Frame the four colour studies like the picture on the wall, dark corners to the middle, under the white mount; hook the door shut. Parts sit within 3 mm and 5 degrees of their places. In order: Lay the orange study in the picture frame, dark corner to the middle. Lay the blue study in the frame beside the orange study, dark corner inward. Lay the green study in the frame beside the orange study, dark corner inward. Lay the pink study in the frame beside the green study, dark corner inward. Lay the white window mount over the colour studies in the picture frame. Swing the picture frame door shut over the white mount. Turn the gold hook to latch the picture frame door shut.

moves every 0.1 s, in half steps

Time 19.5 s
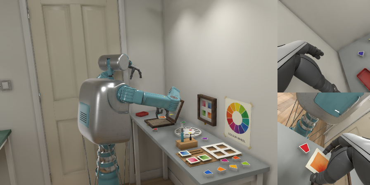C511 R539635678499600500400499495038t515509625i515581625m506544568e551592612 L493566786500600500417500445096t515512623i521394624m504394625e415561768

R455542608502462500500
R462550592500470498500
R472550569500478498500e440488594
R480542543502486500500e456488564
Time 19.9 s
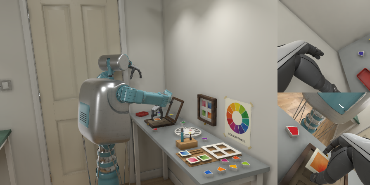C511 R532645696499600499403499474038t515509625i515581625m506544568e538591638 L493566787500600500417500445096t515512623i521394624m504394625e415561768

R492528522502492500500e474492534
R498514509e488498513
hold
hold
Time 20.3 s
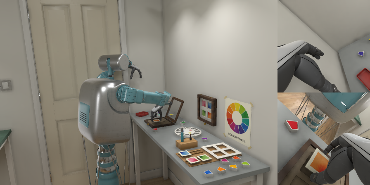C511 R531647698500600500404499472038t515509625i515581625m506544568e534590643 L493566786500600500417500445096t515512623i521394624m504394625e415561768

hold
hold
hold
R500512500
R500522502
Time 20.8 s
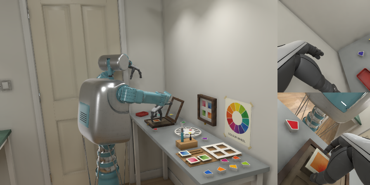C511 R531648698500600500404500472038t515509625i515581625m506544568e534590643 L493566786500600500417500445096t515512623i521394624m504394625e415561768

R498522502e493500506
R498518502e496496503
R500510500502500498500
hold
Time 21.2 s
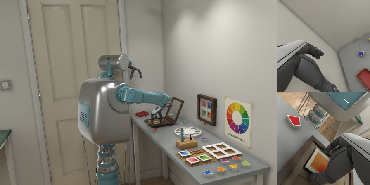C511 R531652698500600500404500472038t515509625i515581625m506544568e533590644 L493566786500600500417500445096t515512623i521394624m504394625e416561768

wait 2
Rt500503500i500497500
Rt500501500i500499500
Rt500499500i500501500
Rt500498500i500501500
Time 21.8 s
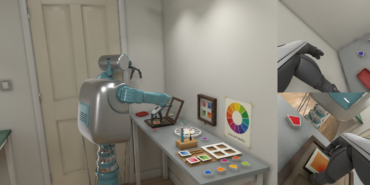C511 R531652698501600500404501472039t515509625i515582625m506544568e533590643 L493566786500600500417500445096t515512623i521394624m504394625e416561768

Rt500498500i500502500
hold
R500498500i500503500m500500501
R500488500t500501500m500500503
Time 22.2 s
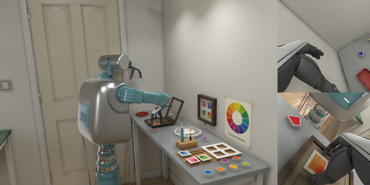C511 R531652698501600500404501472042t515507625i515584625m506544568e533590643 L493566786500600500417500445096t515512623i521394624m504394625e416561768

R500480500m500500504
R500486500m500500504
Rm500500503
R500500500
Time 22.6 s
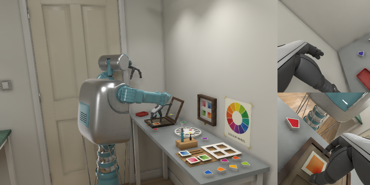C511 R531649698501600500404501472041t515508625i515585625m506544574e534589643 L493566786500600500417500445096t515512623i521394624m504394625e416561768

Rm500500501
hold
R500492500t500496500i500505500
R500480498
R503468483500508500500
R503462456500520500500i500501500
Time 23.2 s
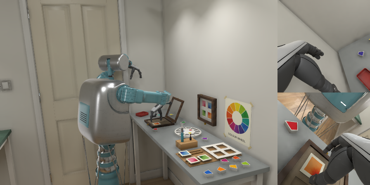C511 R531646697501600500403501474047t515505625i515590625m506544574e537588640 L493566787500600500417500445096t515512623i521394624m504394625e415561768

R503460426500530502500
R502462402500536502500
R500466385498540502500
R501470377498544502500e537494337
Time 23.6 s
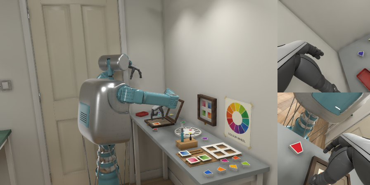C511 R532638678501600500400501499048t515504625i515590625m506544574e552589612 L493566786500600500417500445096t515512623i521394624m504394625e415561768

R500476373498546502500e519488330
R499480371500548502500e501486328
R501484371498550502500e480484328
R506486372498552502500e461474333
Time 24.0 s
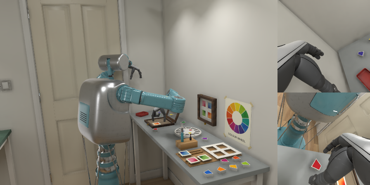C511 R533633651501600500406501534048t515504625i515590625m506544574e553586576 L493566786500600500417500445096t515512623i521394624m504394625e415561768

R506490372498550502500e441466337
R508490374500548502500e420458345
R510492373500548502500
R512494373498546500500
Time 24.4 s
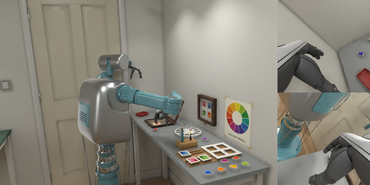C511 R535631624500600501424499565048t515504625i515590625m506544574e537577542 L493566786500600500417500445096t515512623i521394624m504394625e415561768

R516496372498542500500
R520498373498538500500
R520500373498536500500e390446442
R525502374500532500500
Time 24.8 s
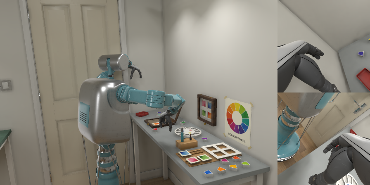C511 R539630597500600500446500584048t515504625i515590625m506544574e514563524 L493566786500600500417500445096t515512623i521394624m504394625e415561768

R529504375500530500500
R535510376498526500500
R543518383498522500500
R551528393498520500500
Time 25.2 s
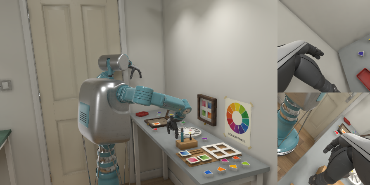C511 R546632571500600501464499593048t515504625i515590625m506544574e500558520 L493566786500600500417500445096t515512623i521394624m504394625e415561768

R555540411498518500500
R554550436498514500500
R544552458498512500500
R528548478500508498500
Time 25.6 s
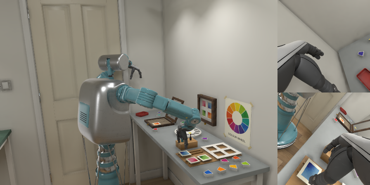C511 R557642556499600501475499597048t515504625i515590625m506544574e506562521 L493566786500600500417500445096t515512623i521394624m504394625e415561768

R514534491500504498500
R506516499
R500504500498502500500
hold
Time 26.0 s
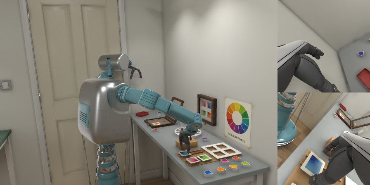C511 R559646555500600500477500597048t515504625i515590625m506544574e508563522 L493566786500600500417500445096t515512623i521394624m504394625e415561768

hold
R500516500
R500534500
R500538500
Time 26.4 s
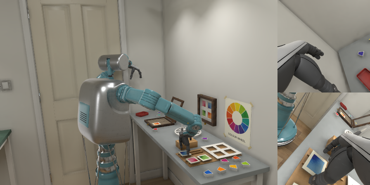C511 R559650555500600500477500597048t515504625i515590625m506544574e510564522 L493566786500600500417500445096t515512623i521394624m504394625e415561768

R500530500
R500516500
hold
hold
Rt500502500i500497500
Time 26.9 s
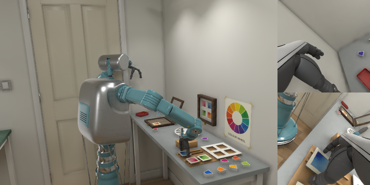C511 R559654555500600500477500597048t515504625i515590625m506544574e512565523 L493566786500600500417500445096t515512623i521394624m504394625e415561768

Rt500508500i500492500
Rt500501500i500498500
Rt500504500i500496500m500500498
Ri500496500m500500501
Rt500503500m500500501
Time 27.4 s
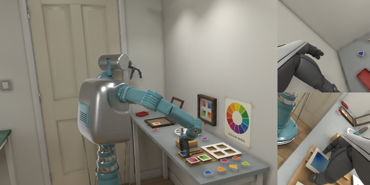C511 R559654555500600500477500597040t515509625i515583625m506544573e512565523 L493566786500600500417500445096t515512623i521394624m504394625e415561768

Rt500503500i500496500
Rt500502500i500498500
Rt500503500i500497500m500500497
Rt500504500i500496500
Rm500500497
Rm500500497
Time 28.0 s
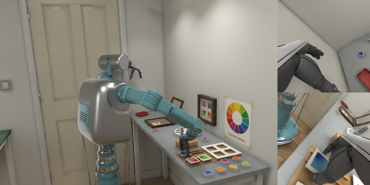C511 R559654555500600500477500597038t515510625i515582625m506544571e512565523 L493566786500600500417500445096t515512623i521394624m504394625e415561768

Rm500500497
hold
R498488500
R496466503500498500500
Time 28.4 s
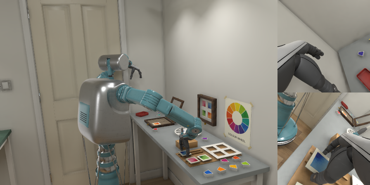C511 R559652555500600500477500597038t515510625i515582626m506544569e511565523 L493566786500600500417500445096t515512623i521394624m504394625e415561768

R484444510
R464426522
R445422540500498500500
R437430560e438470488
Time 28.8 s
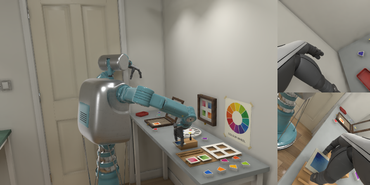C511 R550637561500600500476501597038t515510625i515582626m506544569e501559520 L493566786500600500417500445096t515512623i521394624m504394625e415561768

R444444583
R456458601502498502500
R471474616
R486486626500498500500
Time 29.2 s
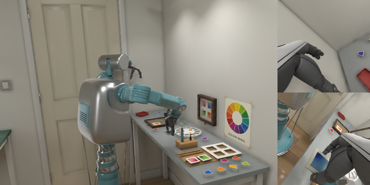C511 R542629583500600499475501597038t515510625i515582626m506544569e498556520 L493566786500600500417500445096t515512623i521394624m504394625e415561768

R495494632500498500500
R504500634
R508504633
R510506633502500502500
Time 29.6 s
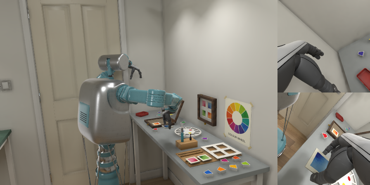C511 R542629611500600499473501596038t515510625i515582626m506544569e517563526 L493566786500600500417500445096t515512623i521394624m504394625e415561768

R512508632502498500500
R514510632
R514512632502500500500e592570599
R512512632e582556609
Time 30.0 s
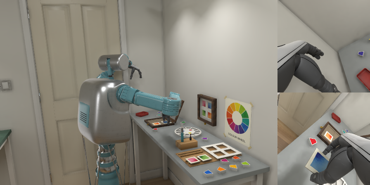C511 R544631640500600500472500596038t515510625i515582626m506544569e539579544 L493566786500600500417500445096t515512623i521394624m504394625e415561768

R511512631e570550618
R511514631e557544623
R513516630
R513516630
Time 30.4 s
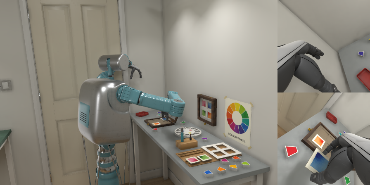C511 R546634668500600500472500596038t515510625i515582626m506544569e551589571 L493566786500600500417500445096t515512623i521394624m504394625e415561768

R513520630
R515526630
R515534618
R513542601
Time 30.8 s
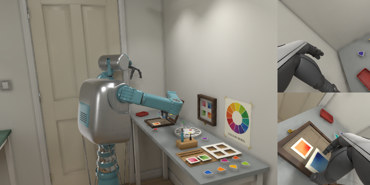C511 R548640694499600500472500596038t515510625i515582626m506544569e553594598 L493566786500600500417500445096t515512623i521394624m504394625e415561768

R510546576502498498500
R508544545
R506534521
hold
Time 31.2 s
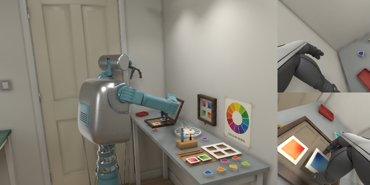C511 R549647703500600500472500596038t515510625i515582626m506544569e549598610 L493566786500600500417500445096t515512623i521394624m504394625e415561768

hold
hold
hold
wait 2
R498512502500502500500
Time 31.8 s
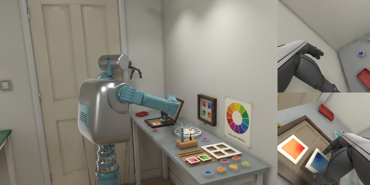C511 R549648703500600500472500596038t515510625i515582626m506544569e549598610 L493566786500600500417500445096t515512623i521394624m504394625e415561768

R499522504e497502507
R499522504
R500516502
hold
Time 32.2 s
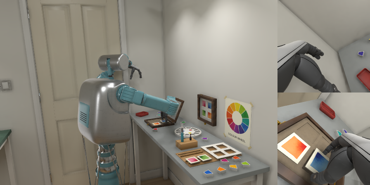C511 R549652704500600500472500596038t515510625i515582626m506544569e549599611 L493566786500600500417500445096t515512623i521394624m504394625e415561768

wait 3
Rt501503500
Rt500501500i500499500
Rt500499500i500501500
Ri500502500
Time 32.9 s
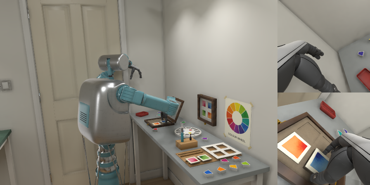C511 R549652704500600500472500596039t515509625i515583626m506544569e548599611 L493566786500600500417500445096t515512623i521394624m504394625e415561768

Rt500498500i500502500
hold
Ri500501500
R500490500t500501500i500502500m500500503
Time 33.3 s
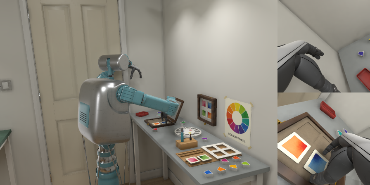C511 R549652704500600500472500596041t515508625i515584626m506544569e548599611 L493566786500600500417500445096t515512623i521394624m504394625e415561768

R500482500t500501500m500500504
R500484500t500501500m500500504
Rt500499500m500500503
Rt500499500
hold
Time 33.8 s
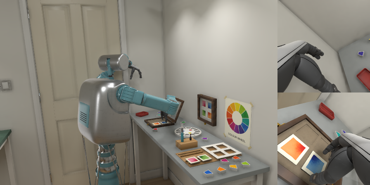C511 R549649704500600500472500596042t515508625i515586626m506544574e549598610 L493566786500600500417500445096t515512623i521394624m504394625e415561768

hold
R502484498498504500500t500496500i500504500
R504466489498508500500
R513452465500522500500
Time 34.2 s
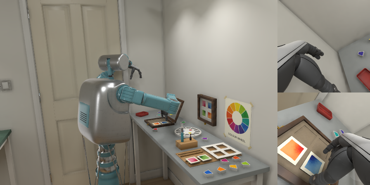C511 R549645702500600499477501597047t515505625i515589626m506544574e550596609 L493566787500600500417500445096t515512623i521394624m504394625e415561768

R525448435500540500500
R536450407500554502500
R540454389500560502500
R541460383500564500500
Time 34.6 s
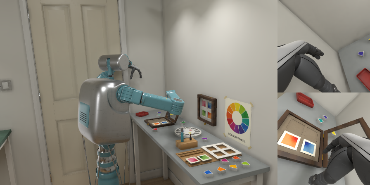C511 R557634682500600500516500599047t515504625i515589626m506544574e553592589 L493566786500600500417500445096t515512623i521394624m504394625e415561768

R539464385500566500500
R536470390500568502500e485472407
R533472397498568502500
R532474401498568500500
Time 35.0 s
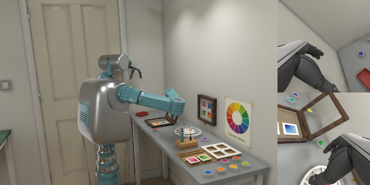C511 R565628659500600500561500579047t515504625i515589626m506544574e551586568 L493566786500600500417500445096t515512623i521394624m504394625e415561768

R531476404498568500500
R529478404500568500500
R527480404500566502500
R527482404498566502500
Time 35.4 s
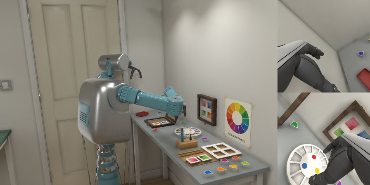C511 R572623638500600501591500540047t515504625i515589626m506544574e546582556 L493566786500600500417500445096t515512623i521394624m504394625e415561768

R527482404498568500500
R528482402498568500500
R526486400498568500500
R523496395500568500500
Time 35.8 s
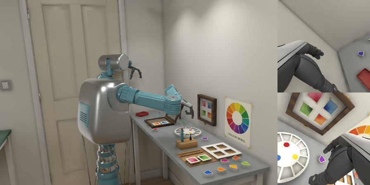C511 R578620617500600501600500491047t515504625i515589626m506544574e541579548 L493566786500600500417500445096t515512623i521394624m504394625e415561768

R517506388500566500500
R513516379498566500500
R509524376498566500500
R506530372500562500500
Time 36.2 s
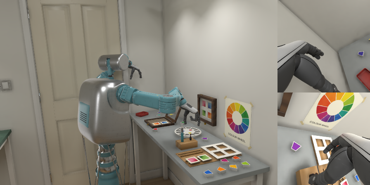C511 R581624592500600501584500446047t515504625i515589626m506544574e533574538 L493566786500600500417500445096t515512623i521394624m504394625e415561768

R505532370500558500500
R505536370498554500500
R504540372498548500500
R504544372500544500500e460478474
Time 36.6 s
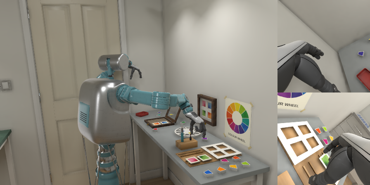C511 R582632564500600500558500418047t515504625i515589626m506544574e524567530 L493566786500600500417500445096t515512623i521394624m504394625e415561768

R503548377500540500500
R502552391500532500500
R501554410498526500500
R503546436498520500500
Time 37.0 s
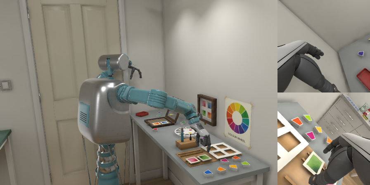C511 R583643542500600501537500407047t515504625i515589626m506544574e519565527 L493566786500600500417500445096t515512623i521394624m504394625e415561768

R502536463500514500500
R501520484
hold
hold
R500500500
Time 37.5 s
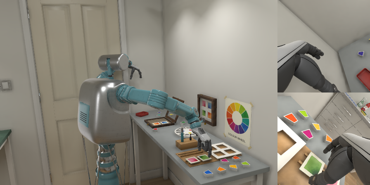C511 R583646539500600501533501406047t515504625i515589626m506544574e519565527 L493566786500600500417500445096t515512623i521394624m504394625e415561768

hold
R500510500
R500526500
R500536502
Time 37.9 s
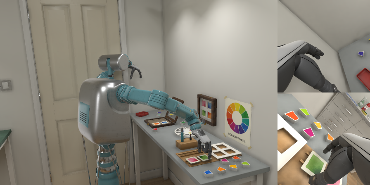C511 R583650539500600501533501406047t515504625i515589626m506544574e520566528 L493566786500600500417500445096t515512623i521394624m504394625e415561768

R500534502498500498500
R500524500
hold
hold
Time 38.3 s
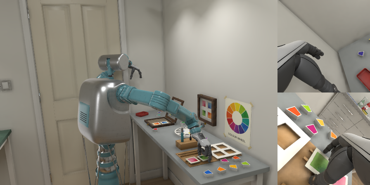C511 R583654539501600500533500406047t515504625i515589626m506544574e522568529 L493566786500600500417500445096t515512623i521394624m504394625e415561768

R500500500
hold
Rt500501500i500498500
Rt500507500i500493500
Rt500500499i501500500
Rt500503500i501497500m500500499
Ri500498500m500500501
Rt500505500i500496500
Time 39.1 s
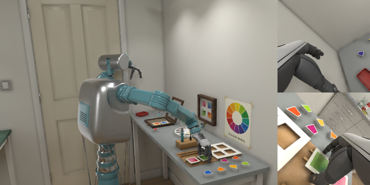C511 R583654539501600500533500406042t515508624i515585626m506544574e522568529 L493566786500600500417500445096t515512623i521394624m504394625e415561768

Ri500496500m500500501
Rt500504500i500496500
Rt500500501i500499500
Rt500503500i500497500m500500498
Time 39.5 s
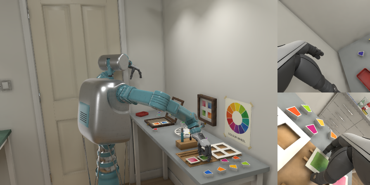C511 R583654539501600500533500406038t515510625i515583626m506544575e522568529 L493566786500600500417500445096t515512623i521394624m504394625e415561768

Rm500500497
Rm500500497
Rt500504500i500496500m500500497
Rm500500497
